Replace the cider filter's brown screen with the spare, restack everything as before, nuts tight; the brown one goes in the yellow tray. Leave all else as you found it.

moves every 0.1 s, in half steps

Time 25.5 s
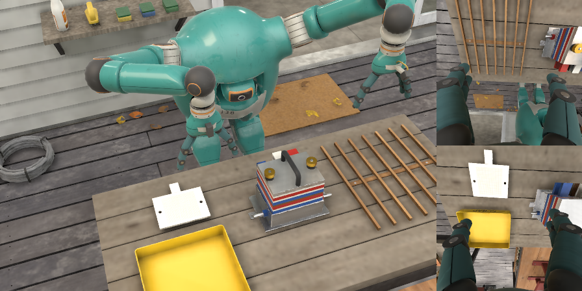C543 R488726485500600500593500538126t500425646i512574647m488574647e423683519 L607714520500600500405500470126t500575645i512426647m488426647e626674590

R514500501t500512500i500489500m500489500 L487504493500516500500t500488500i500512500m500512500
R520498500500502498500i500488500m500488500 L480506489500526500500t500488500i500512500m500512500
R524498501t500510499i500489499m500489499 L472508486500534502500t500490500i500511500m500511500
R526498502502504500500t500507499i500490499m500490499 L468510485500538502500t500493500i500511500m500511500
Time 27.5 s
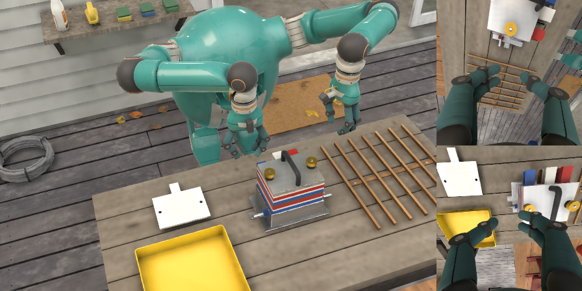C543 R515724487503600502596496527032t500473645i512523646m488523646e445681514 L575723505496600499453499588032t500526645i512477646m488477646e613679569

R526514502500502498500t500500501i500503501m500503501 L466520485498540500500t500500501i500497500m500497500
R526518502500504498500 L466524485498542502500t500505502e484508480
R526522502 L467528483496542501500i500492502m500492502
R526526502500502500500 L467530483496542501500
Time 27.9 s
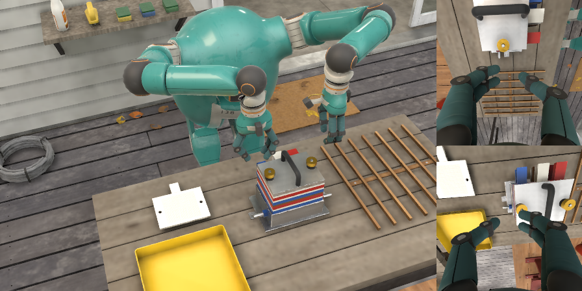C543 R520728487504600502597495525033t500475646i512524647m488524647e449683513 L567728501495600498483501599033t500525645i512476646m488476646e610681565

R526530502500504500500t500499500 L467534483498542500500t500501500
R528534502500504498500 L466534485498542500500
R526534502500504498500 L470530485498538502500
R522526503 L478522489498526502500
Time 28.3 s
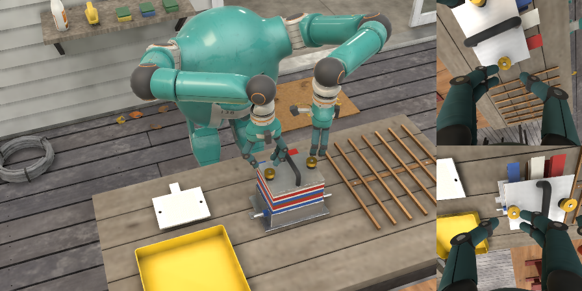C543 R526735487505600502597495522035t500474646i512525647m488525647e453686512 L560736498495600498514502599035t500526645i512475646m488475646e606685559

R514516501 L487512493498516500500
R506508499 L495506497500508500500
L498502500
R500500500
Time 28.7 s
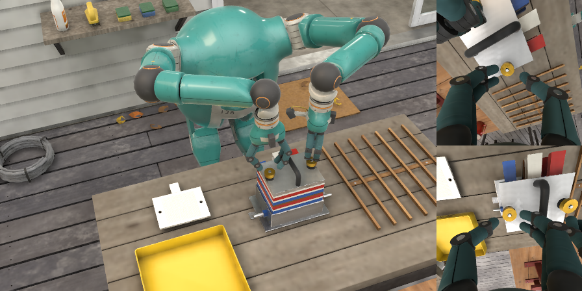C543 R528738487505600502597495522035t500474646i512525647m488525647e455687511 L558737497494600499522503598035t500526645i512475646m488475646e605687558

hold
R500502500500502498500t500501500i500499500m500499500 L500502500
R500508500500506498500 L500510498498504500500t500496499i500503499m500503499
R502518502502510500500 L501520496498508500500t500499500i500500501m500500501
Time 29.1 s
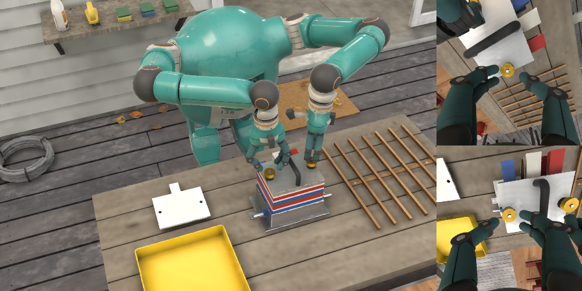C543 R528739487506600502598494519033t500474646i512525647m488525647e454687511 L558739496494600498524503597032t500525645i512476646m488476646e606687558

R502524502502510500500 L503528495500510500500t500495499i500504499m500504499
R502526500500508500500t500504500i500495500m500495500 L503532497500510500500t500498500i500502500m500502500
R500522500t500505500i500494500m500494500 L500528498t500496500i500505500m500505500
R500518502t500505500 L500522500t500497501e502502500
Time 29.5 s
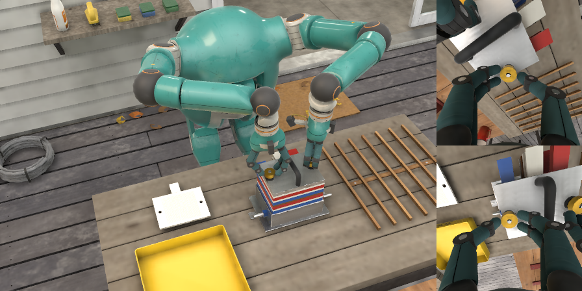C543 R529744488506600502599494514026t500478646i512520647m488520647e454689510 L559745496494600498529504596026t500521645i512479646m488479646e607690557

R500510500t500505500i500494500m500494500e498498502 L500514500t500496500i500504500m500504500
Rt500506498i500495498m500495498 Lt500496500i500501500m500501500
R500500500t500519492i500486494m500485494 Lt500489496i500509497m500509497
R500502500500494500500t500529484i500479490m500477489 L500500500500492500500t500476489i500519493m500519493
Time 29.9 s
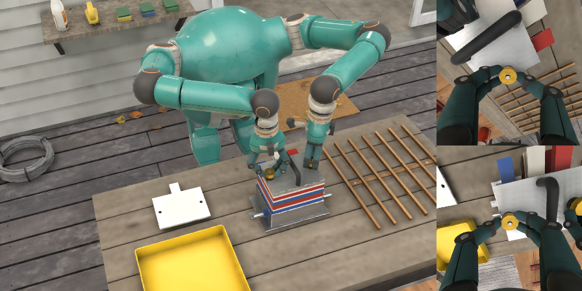C543 R528745488506600502599494515020t500481645i512516646m488518646e454689510 L559746496494600498528504596021t500519645i512481646m488481646e607690557

R500500498498456500500t500524488i500484493m500481492 L500500500502456500500t500473486i500522491m500522491
R500498498494416499500t500518492i500489496m500485494 L500500500505418503500t500479490i500517494m500517494
R502498498492400498500t500521490i500486494m500482493 L500500500505400503500t500478489i500518493m500517493
R502498498492396498500t500521491 L500500500506396501500t500478490i500517494m500517494e493480505
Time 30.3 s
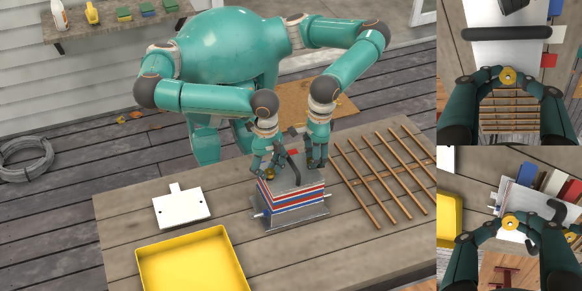C543 R528745488506600502573495568019t500481644i512516645m488518646e454691510 L558746496494600498469501595018t500518645i512482646m488483646e606689558

R502498498494396499500 L500500500508396502500t500479490m500516494
R504498499494396499500t500524488i500484493m500480491 L500500498507396504500
R504498501494396499500t500520491i500487495m500483493 L500500498505396503500t500478489e493482505
R504498501492396498500t500523489i500485494m500481492 L500500500506396501500t500476489i500518493m500517494
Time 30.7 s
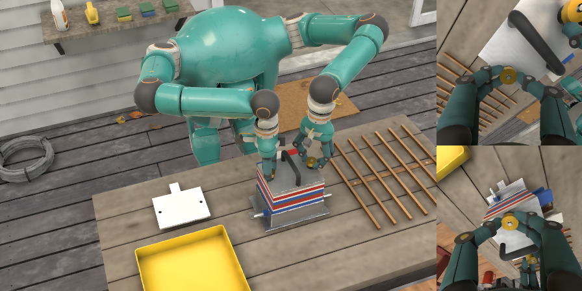C543 R528745487505600502503498600019t500481645i512516645m488518646e454694508 L558746496495600497411496545018t500519645i512483646m488483645e605685558

R504498501493394496500t500527487i500483493m500479491 L500500500507396504500t500473486i500519492m500519492
R503498503494402499500t500522490i500486495m500482493 L502500500507402504500t500478490i500516494m500515494
R503498503496438499500t500508497i500495498m500494498 L502500500503436503500t500492498i500505499m500505499
R503498503498474500500t500499500i500501500m500501500 L502498500502474500500t500501500i500499501m500499501
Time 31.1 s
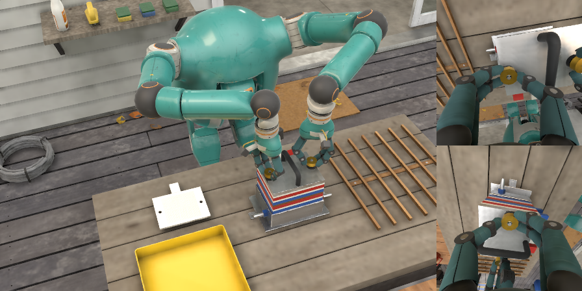C543 R529745487506600503448501585020t500480645i512516645m488518646e454697508 L558746496495600497401494489020t500520646i512483646m488483646e603682559

Rt500498500i500502500m500502500 Lt500502499i500497500m500497500
Rt500497500i500503500m500504500 Lt500502499i500496500m500496500
Rt500497500i500504500m500504500 Lt500503499i500495500m500495500
Rt500497499 L500500500t500504500i500494500m500494500
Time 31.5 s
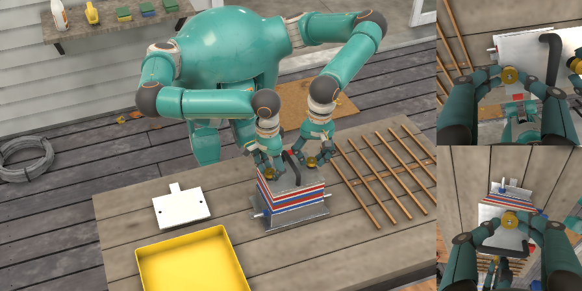C543 R529745488506600502447501585028t500476645i512520645m488522646e454697508 L558746496495600498401494488028t500524645i512479646m488479646e603682559

Rt500499499i500503500 Lt500504500
R499500504t500499500i500503501m500502500 L502500498t500502501i500497501m500497501
R506500522t500499501i500503501 L516500485e498500500
R510498541i500503501m500502500 L535500473e499508496
